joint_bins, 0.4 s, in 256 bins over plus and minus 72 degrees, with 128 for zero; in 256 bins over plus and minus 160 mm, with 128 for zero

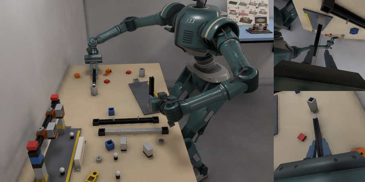R joints 65 53 -80 62 -56 62 -81, 562 -306 46, 18 63 -75, 96 -28 0, 19. L joints 61 68 -81 82 -21 80 73, 418 262 149, -14 -96 -26, 99 -14 -1, 34. Torso joints 352. Base. Camera 863 1089 734, -34 -79 -51, -92 40 -1

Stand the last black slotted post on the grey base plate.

162 138 100 178 83 125 221 1 128 128 128 128 128 128 129 79 126 128 128 128
